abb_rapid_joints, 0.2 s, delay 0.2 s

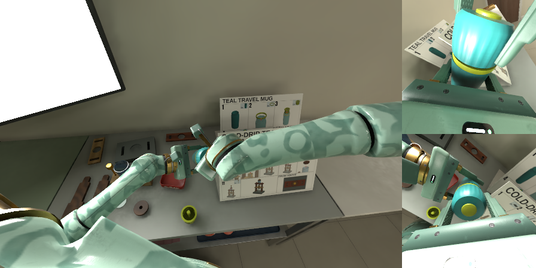R joints 102 0 -113 111 68 -69 -111, 391 120 256, 46 38 -80, 89 -28 37, 69. L joints -7 28 -12 118 79 -39 107, 429 138 199, 67 -70 -25, -68 -44 -59, 67. Torso joints 428. Base. Head 22 46. Camera 114 30 666, 65 26 -72, 37 -93 0
T_ROB_R: MoveAbsJ [101.8,0.5,-112.9,110.9,68.1,-68.6,-111.1], vmax, fine, tool0;
T_ROB_R: g_MoveTo 68.6;
T_ROB_L: MoveAbsJ [-7.1,27.8,-11.6,118.1,79.2,-39.5,107.2], vmax, fine, tool0;
T_ROB_L: g_MoveTo 66.9;
Set_torso [427.8];
Set_base [0.0,0.0,0.0];
Set_head [21.7,45.8];

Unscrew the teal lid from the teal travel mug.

T_ROB_R: MoveAbsJ [108.6,-2.9,-119.2,110.8,67.0,-60.6,-152.5], vmax, fine, tool0;
T_ROB_R: g_MoveTo 55.8;
T_ROB_L: MoveAbsJ [-7.2,28.1,-11.7,117.8,80.2,-39.2,106.4], vmax, fine, tool0;
T_ROB_L: g_MoveTo 56.0;
Set_torso [430.0];
